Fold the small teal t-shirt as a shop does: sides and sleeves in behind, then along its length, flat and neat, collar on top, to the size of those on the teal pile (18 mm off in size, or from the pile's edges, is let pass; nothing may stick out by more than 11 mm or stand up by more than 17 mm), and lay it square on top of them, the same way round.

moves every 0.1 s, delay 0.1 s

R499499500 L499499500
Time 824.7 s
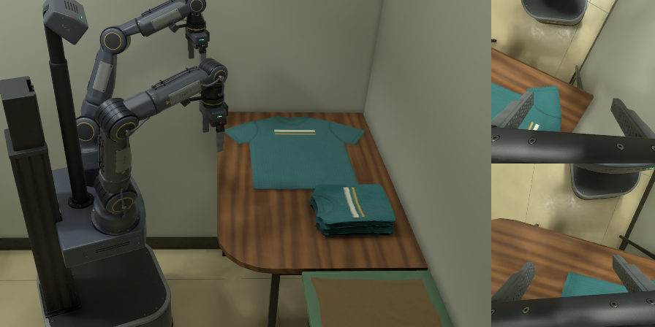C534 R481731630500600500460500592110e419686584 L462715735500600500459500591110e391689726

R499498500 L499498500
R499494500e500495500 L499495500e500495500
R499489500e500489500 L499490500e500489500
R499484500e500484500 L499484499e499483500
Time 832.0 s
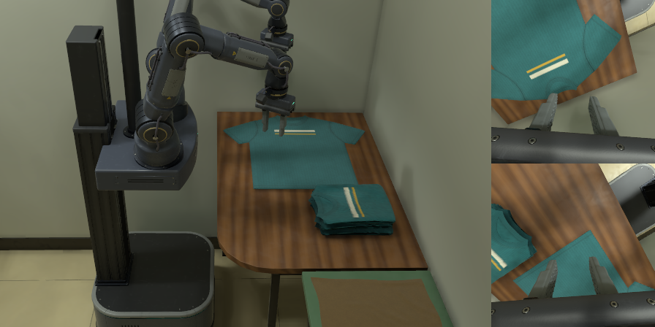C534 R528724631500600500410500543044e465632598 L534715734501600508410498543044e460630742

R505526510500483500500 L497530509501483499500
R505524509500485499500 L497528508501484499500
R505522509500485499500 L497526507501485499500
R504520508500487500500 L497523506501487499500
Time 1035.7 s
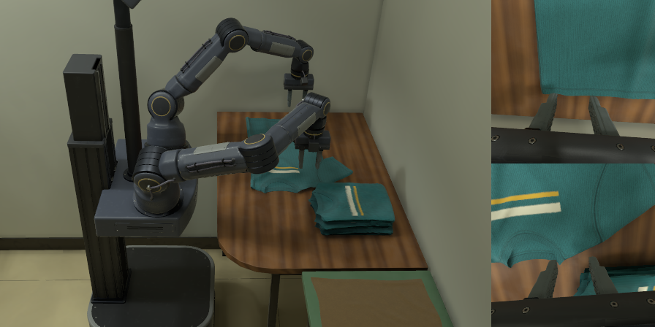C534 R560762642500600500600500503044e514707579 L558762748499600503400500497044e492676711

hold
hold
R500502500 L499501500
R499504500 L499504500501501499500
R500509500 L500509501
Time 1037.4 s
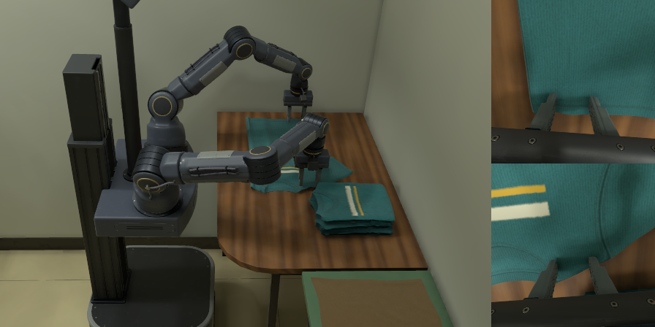C534 R562780643500600500600500503044e517717578 L559781750500600504400500498044e499683713

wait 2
R499500499 L499500500
R499502499 L499501500
R499503500 L499503499
R499503500 L499503499
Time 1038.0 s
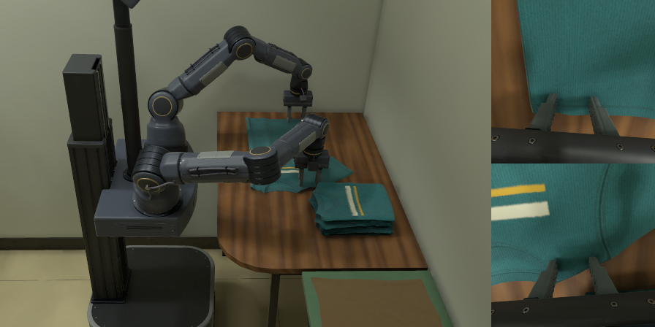C534 R562781643500600500600500503044e517717578 L559781750500600504400500498044e500683713

R499502500 L499502500
R499502499 L499502500
R499502499 L499502500
R500503499 L499503500
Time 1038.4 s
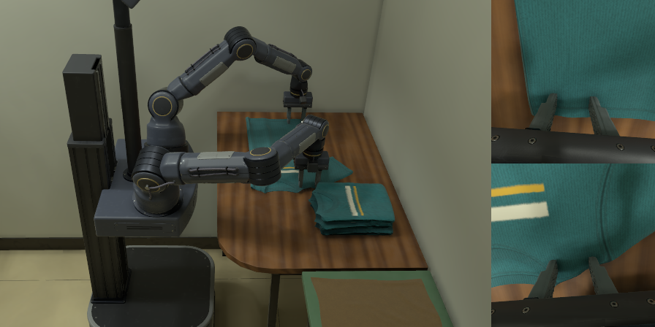C534 R562782643500600500600500503044e518717578 L559782749500600504400500498045e500684713

R500504500
L499502500
R499503499
R499502499
hold
R499502499500500500496 L499502500500500500495
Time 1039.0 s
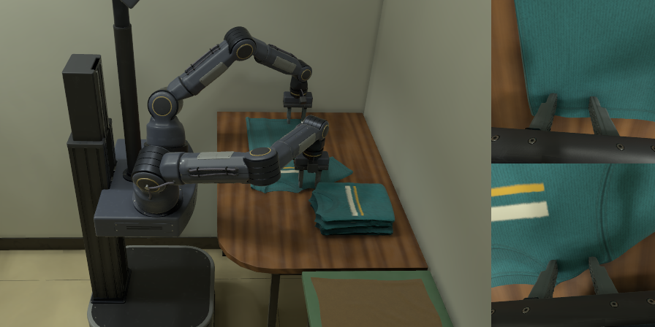C534 R562782643500600500600500503044e518718578 L559782749500600504400500498045e500684713

hold
L498502500
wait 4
R498502499
R498502499499500499495 L497502500500500500496
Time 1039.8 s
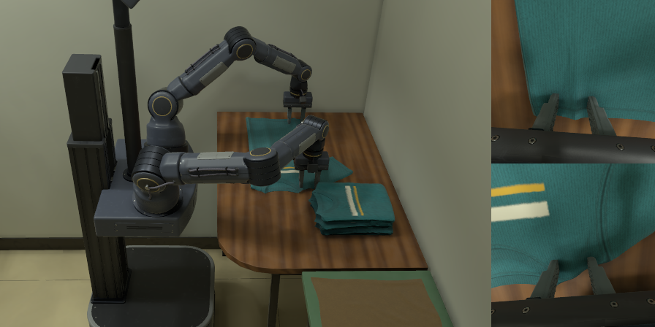C534 R562782643500600500600500503040e518718578 L559782749500600504400500498040e500684713

R498502500
R497502500
hold
hold
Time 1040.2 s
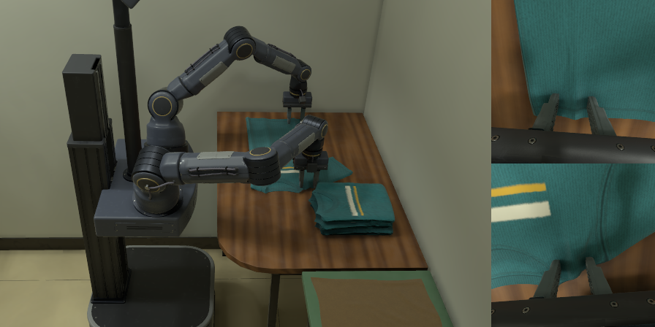C534 R561782643501600500600499503035e518717578 L559782749501600504400501498039e500684713

hold
L498502500
hold
R498503499500500500497 L497503500500500500496
hold
R497502499 L497502499
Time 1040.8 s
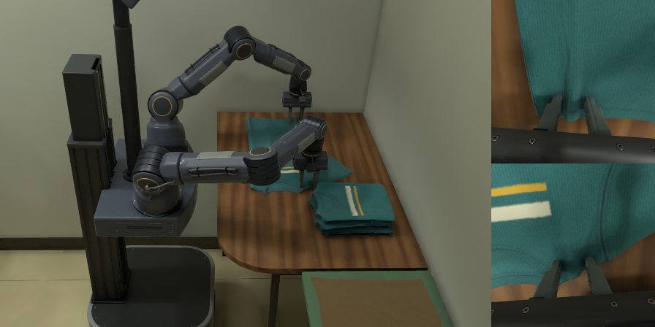C534 R561782643501600500600499503035e517717578 L558782749501600504400501498032e500683713

hold
hold
L497503500
R498502500500500500496 L497502500500500501496
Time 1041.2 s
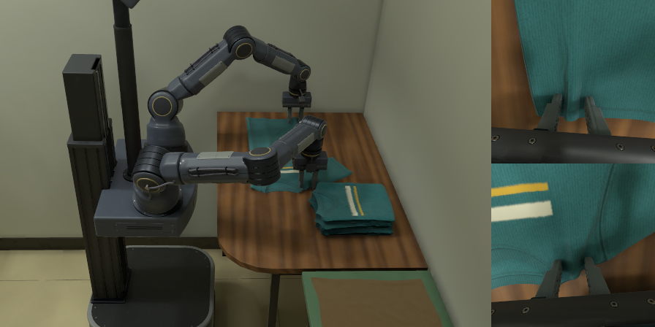C534 R561782643501600500600499503032e517717578 L558782749501600504400501498032e499683713

L496502500
R498503500
L497503500
R498502500
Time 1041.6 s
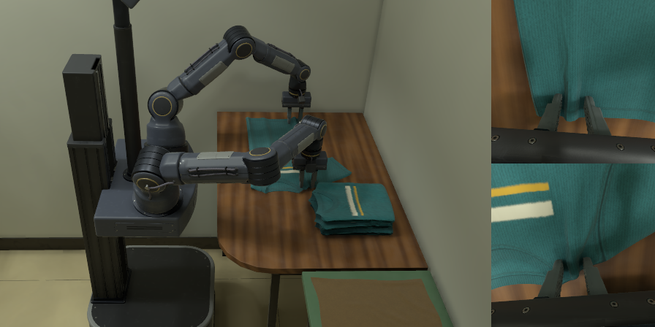C534 R561782643501600500600499503028e517717577 L558782749500600504400500498028e499683713

hold
L498502499
R498503500
R497503500500500500496 L497503500500500500496
R497502500
R497502499 L496502499
hold
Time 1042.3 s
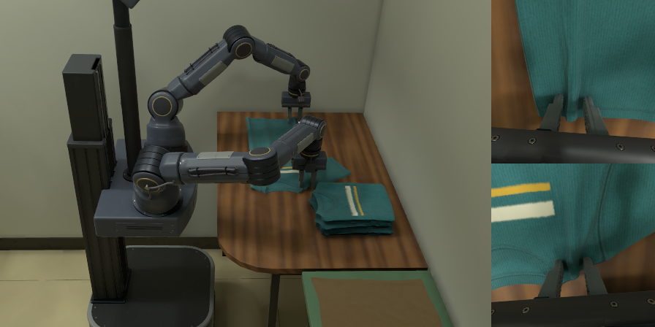C534 R560782643501600500600499503028e517717577 L557782750501600503400501498028e499683713

hold
R499503500
hold
L498503500
R498502500500500501496 L498502500500500500496
L497502500
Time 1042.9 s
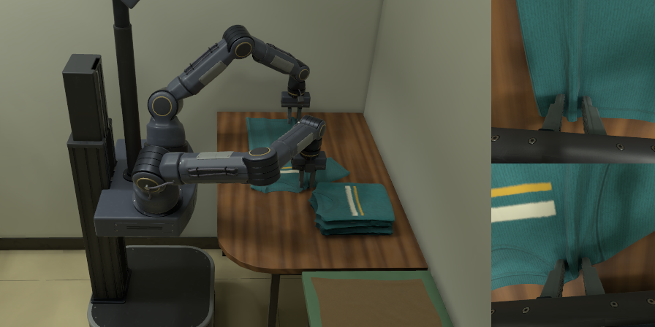C534 R560782643501600500600499503024e517717577 L557782749500600503400501498024e499683713

R497503500500500500500
hold
hold
R498502499 L497502500
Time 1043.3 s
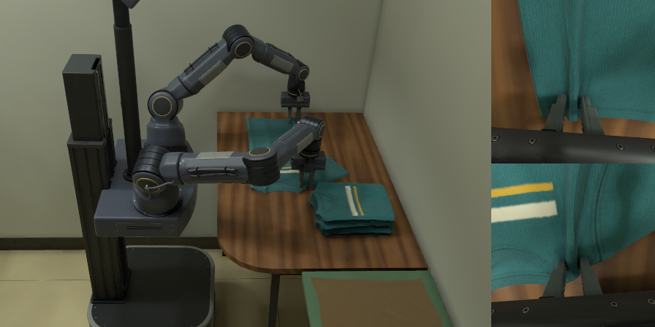C534 R559782643501600500600499503020e517717577 L557782749501600503400501498020e499682713

R498502499500500500496 L497503500500500501496
R498503499 L496502500
R498503500
hold
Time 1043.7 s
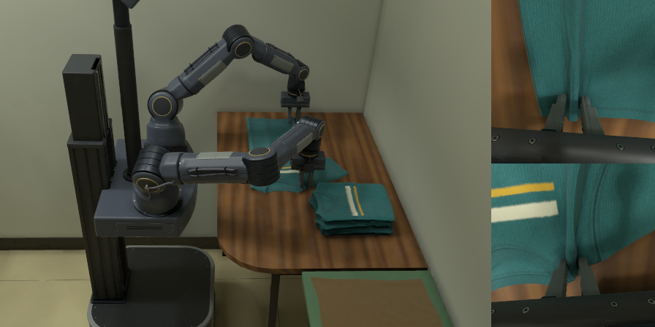C534 R559782643501600500600499503016e517717577 L556782749500600503400500498020e499682713

hold
R498502500
hold
L497503499
R498503499500500500496 L497502499500500500495
R497503499 L497502500
